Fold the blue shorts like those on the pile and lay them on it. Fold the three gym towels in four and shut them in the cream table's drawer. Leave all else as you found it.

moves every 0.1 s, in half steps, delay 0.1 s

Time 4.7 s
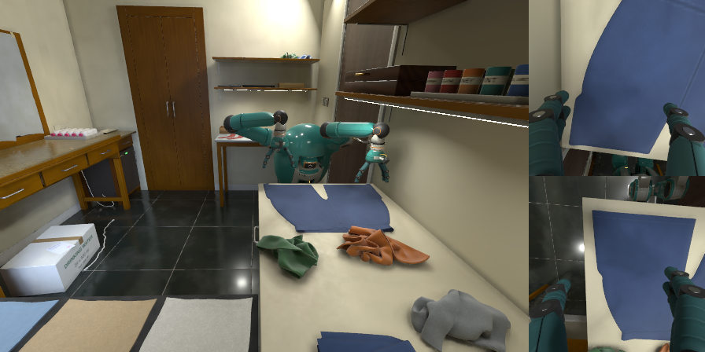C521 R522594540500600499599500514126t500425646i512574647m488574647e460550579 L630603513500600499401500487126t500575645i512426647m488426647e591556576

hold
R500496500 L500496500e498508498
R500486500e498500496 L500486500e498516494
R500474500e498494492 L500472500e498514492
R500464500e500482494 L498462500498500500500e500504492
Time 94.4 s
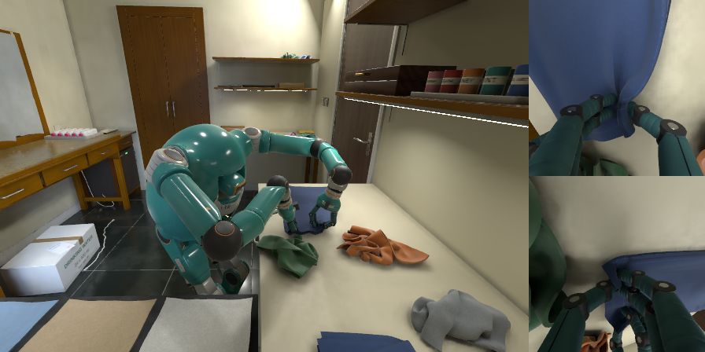C521 R532630450533590529489473596000t500496645i512508645m488505647e476586368 L557629456477597512585526453011t500519646i512492647m488489647e567568524

Lt500494500i500506500m500506500
Lt500494499m500506499
Lt500493499m500506499
Lt500497499m500504499
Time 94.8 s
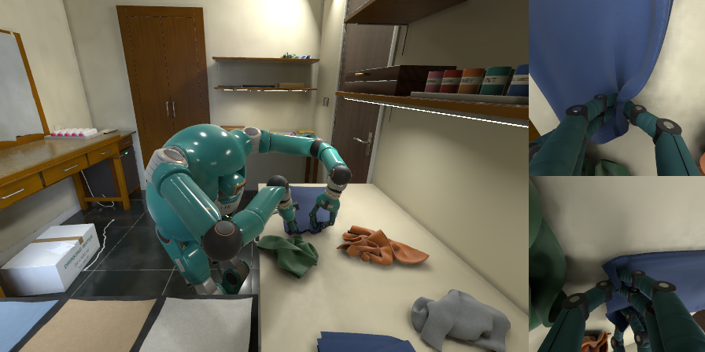C521 R532630450533590529489473596000t500496645i512508645m488505647e476586368 L557629456477597512585526453003t500515646i512496648m488494647e567569524

Lt500487495i500511495m500509496
Lt500476488i500520490m500518491
Lt500468482i500525485m500523487
Lt500470482
R499496498 L502496499
R501486497 L506484495
R501476497 L512476492
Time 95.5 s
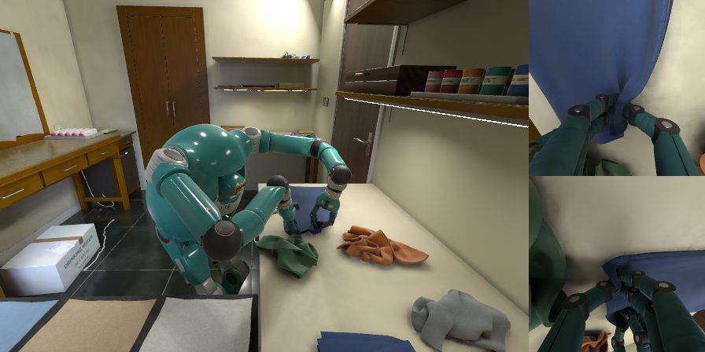C521 R532630450533590529489473596000t500496645i512508645m488505647e476586368 L557629456477597513584526453000t500512646i512498647m488497646e567568524

R501470497 L512472492
R501470497 L513472494
R500470496 L515472493
R500472496 L514470491
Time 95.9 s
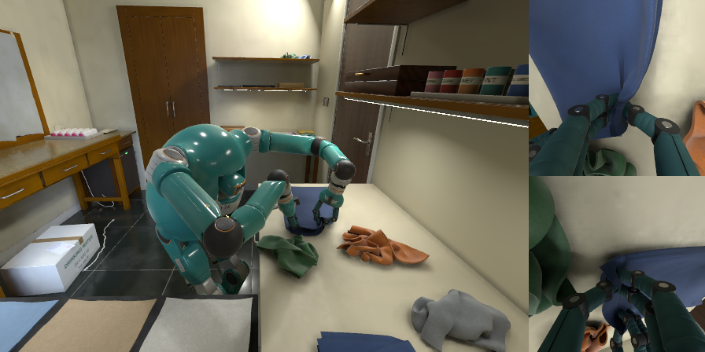C521 R532624450533590529489473596000t500496645i512508645m488505647e477583368 L560623455477597513584526453000t500512645i512498647m488497646e567566522

R501472497 L512470492
R500476500 L511478495
L505490497
hold
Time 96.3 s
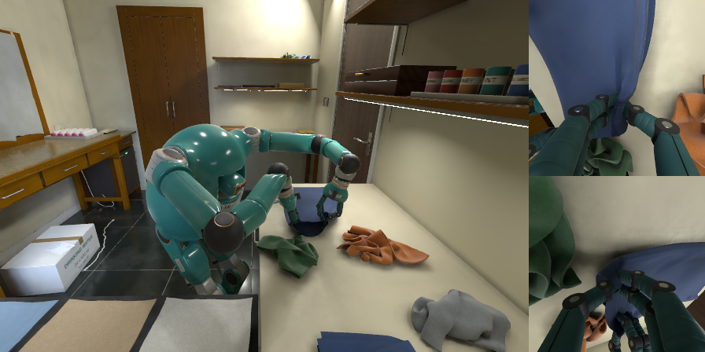C521 R532618449533590529489473596000t500496645i512508645m488505647e478579367 L562618453477596512584526453000t500512645i512498647m488497646e567563521

hold
hold
hold
R500474491494496501500 L502474495495498498500
R501450482489494501500 L502450490488494499500
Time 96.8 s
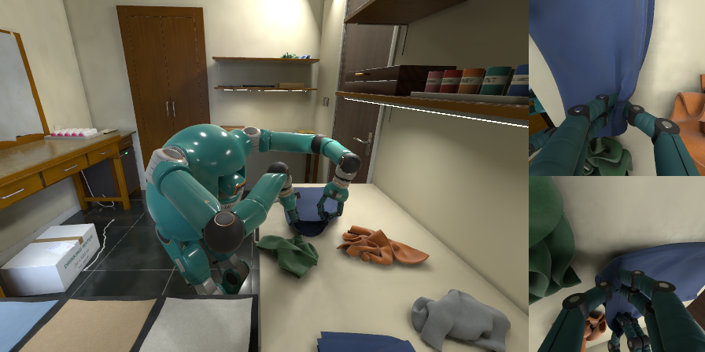C521 R532617449532590529488474596000t500496645i512508645m488505647e478579367 L562617453477597512584526453000t500512645i512498647m488497646e567563520

R502440479487494500500 L503440488487492500500e500470515
R502444479485492500500 L500444487487492500500e500470513
R503442479485492500500 L501442488487494500500
R504442480487492500500 L501442488487494500500
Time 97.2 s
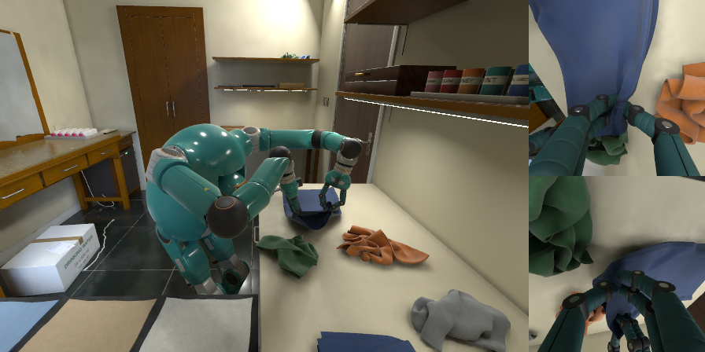C521 R533604444531593521483484597000t500496645i512508645m488504647e480569367 L562604450477597501587521455000t500512645i512498647m488497646e568558523

R502442481487492500500t500527482 L501444488487492500500
R502440479487494500500 L500442487487492500500
R502442479486494502500 L500442487487492500500
R502442481485492500500 L501442488484492499500
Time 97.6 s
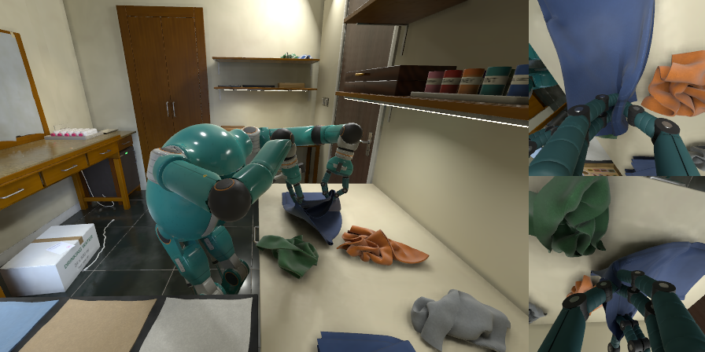C521 R533592440531594513478494597000t500497645i512508645m488504647e482559368 L562591447478597490589516458000t500512645i512498647m488497646e567553526

R503442483483490497500 L501444493483490497500
R503444483480488496500 L497444495480488496500e497474526
R503444483479488497500 L498444496480488496500
R503442483480488496500e499446512 L497444497480488496500
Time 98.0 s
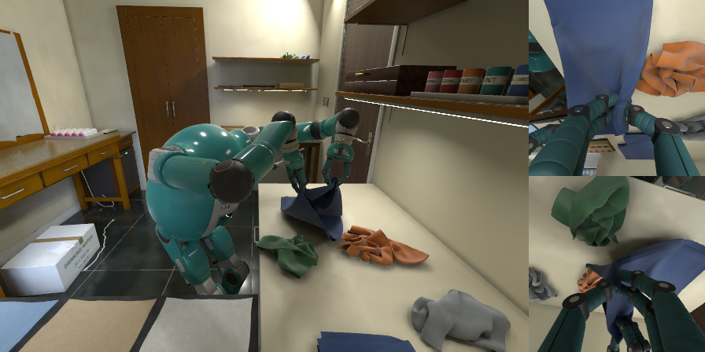C521 R534579436532595503470507595000t500497645i512508645m488504647e483549370 L562579445481595475593509464000t500512645i512498647m488497646e567548530

R503442483480488496500e488432508 L497444497480488496500
R503444483480488494500e484428508 L497444495480486494500
R502444486480486494500e479426512 L496444495480486494500
R501444484480486496500e482438513 L497444497480488496500
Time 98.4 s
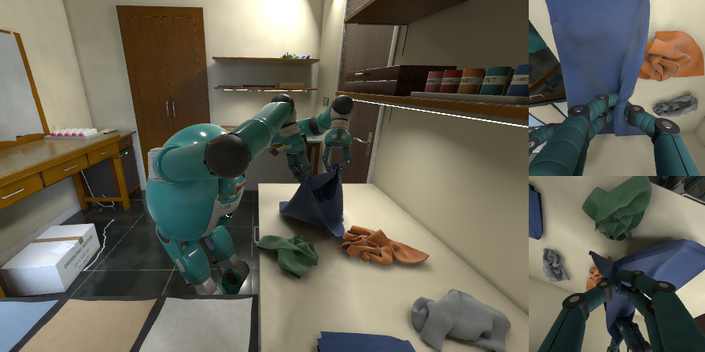C521 R534567432536593492462522590000t500497645i512508645m488504647e481535372 L562566444488591460596500472000t500512645i512498647m488497646e566544536

R503442483479488497500e482444513 L498444496480488496500
R503442483478488495500e478442515 L498442496480488494500
R501442484480488494500e477448513 L497444497480486494500
R501444484480488494500e476454511 L496446495480486494500
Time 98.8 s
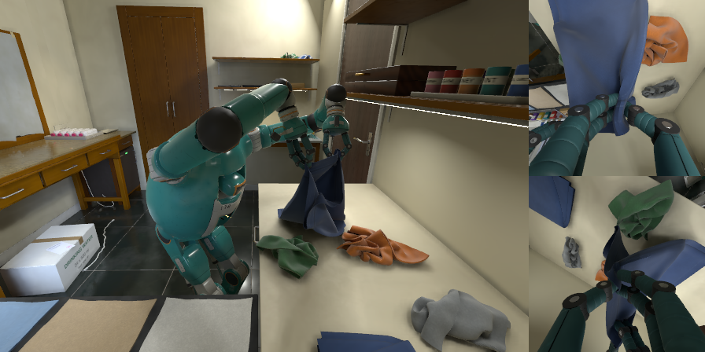C521 R535556428539590482455535582000t500497645i512508645m488504647e477522375 L561555443494585447598494480000t500512645i512498647m488497646e564541541

R501446482479486492500e471454509 L496446495479486492500
R501450482480486490500e471462504 L491450495480486490500
R499452483482486489500 L489452496481486487500
R499452483482484489500 L489450496481484487500
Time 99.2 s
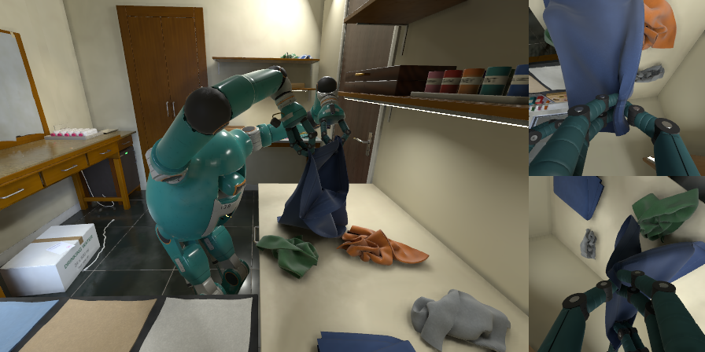C521 R535543424548583473450552569000t500497645i512508645m488504647e471513377 L560542442507574434599485494000t500512645i512498647m488497646e563537545

R501452484479484488500 L491452495479484488500
R501452484479486488500 L491452495479486488500
R501452484481486487500 L489452496481486487500
R499452483481484487500 L489452494481484487500
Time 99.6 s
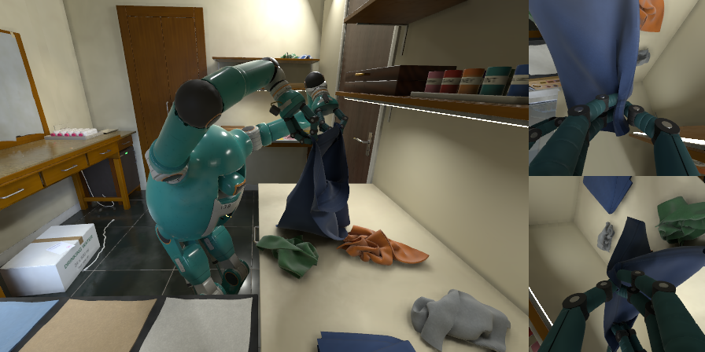C521 R536533421557575468448564557000t500497645i512508645m488504647e467509377 L558533441519564425597477506000t500512645i512498647m488497646e561534547

R499452483479484488500 L489452494481484487500
R501452482479486488500 L489452494481486487500
R501452482481486487500 L491452495479486488500
R499456483482486489500 L491456495482486489500e493480494
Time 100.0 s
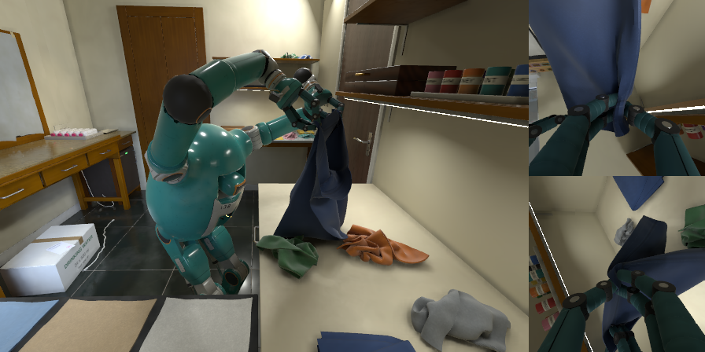C521 R536521417569563464449577538000t500497645i512508645m488504647e462507375 L555521440535548420593470522000t500512645i512498647m488497646e560531547

R499472489488492492500 L494472496488490492500
hold
R500498500500500500500 L501498502
R500500500
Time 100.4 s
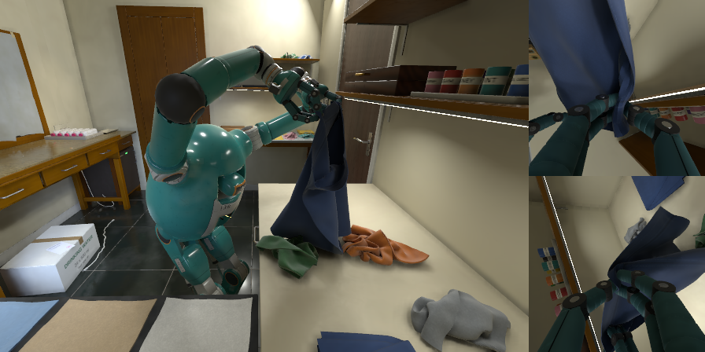C521 R536516415574557464451582530000t500497645i512508645m488503647e459507374 L554516439542540419590468530000t500512645i512498647m488497646e559528546

L501500502
hold
hold
hold
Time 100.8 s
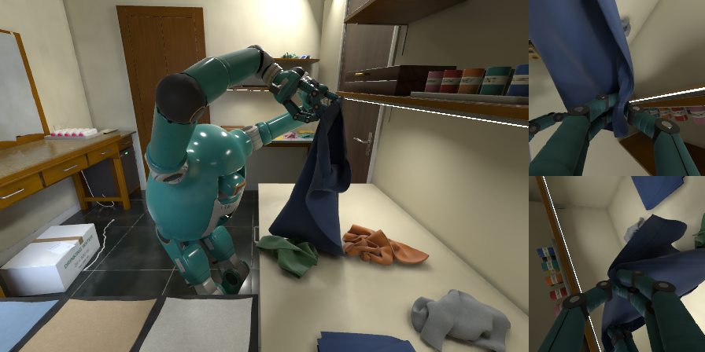C521 R536516415574557464451582530000t500497645i512508645m488503647e459507374 L554516439542541419590468530000t500512645i512498647m488497646e559528546

hold
hold
R505484496492494493500e487496495 L500484500494494492500
R509468491487488486500 L500468500489488485500
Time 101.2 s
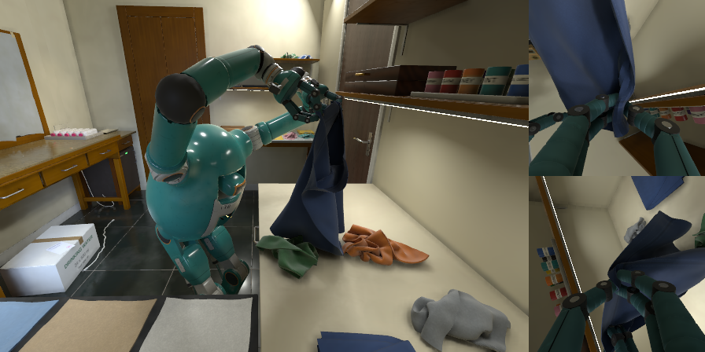C521 R536516415574557464451582530000t500497645i512508645m488503647e459507374 L554516439542540419590468530000t500512645i512498647m488497646e559528546

R508462490485486483500 L496460500485484483500
R510462489485484483500 L497462497485484483500
R512462488484484483500 L498462496484484481500
R512462488483484482500 L499462498484486481500
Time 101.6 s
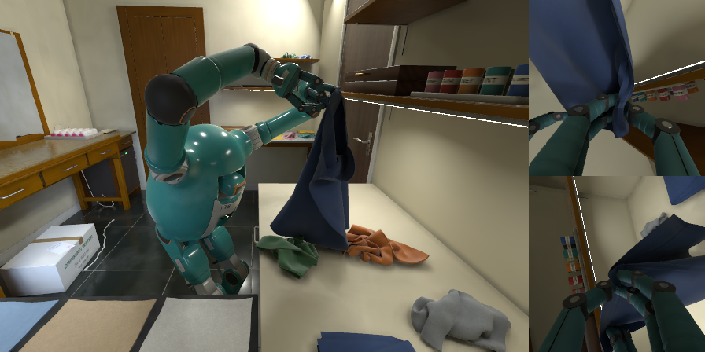C521 R539507413584543467460590515000t500497645i512508645m488503646e455507371 L554507438555525421581460544000t500512645i512498647m488497646e558525543

R511462490484484481500 L497462499485486483500
R508464490485486483500 L497464499486486484500
R506478493490492489500 L498476501489490490500
R503492497
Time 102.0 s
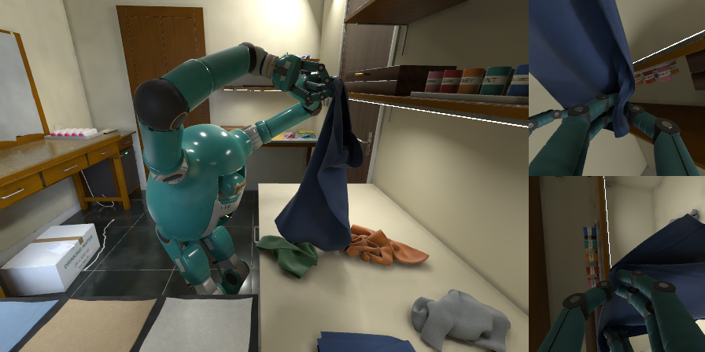C521 R541499411592529473470596501000t500497645i512508645m488503646e451509367 L554499438565509425571457556000t500512645i512499647m488497646e558522538

hold
hold
L498500501
hold
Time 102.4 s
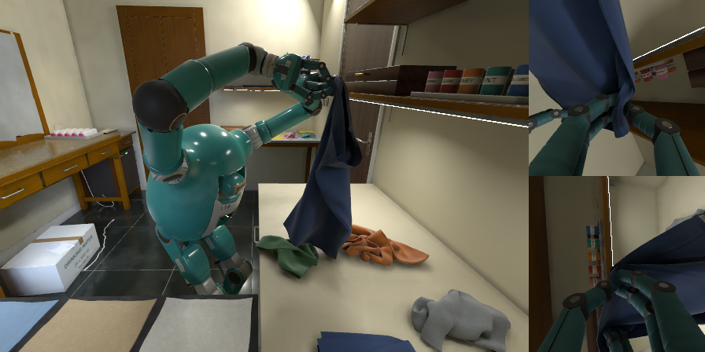C521 R542499411592528473471596500000t500497645i512508645m488503646e451510367 L554498438566508425570457557000t500512645i512499647m488497646e558522537

B498501503
L501500502 B493502512
B485504526
B477506540
